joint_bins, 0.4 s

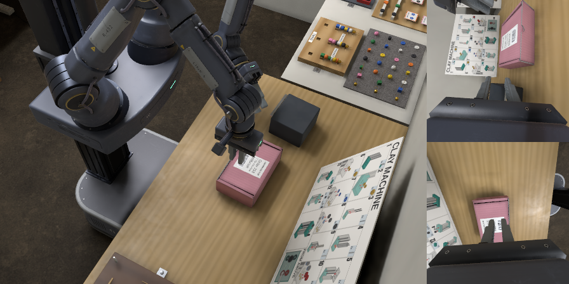R joints -52 57 -59 97 33 53 79, 481 -115 932, 0 0 -100, -100 5 0, 15. L joints 13 50 4 136 -32 -60 -103, 457 93 900, 76 -51 -40, -45 2 -89, 30. Torso joints 542. Base. Camera 704 -685 1896, -26 50 -83, 89 46 0

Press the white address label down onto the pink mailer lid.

133 117 120 126 119 136 121 93 128 128 128 128 128 128 128 71 128 128 128 128
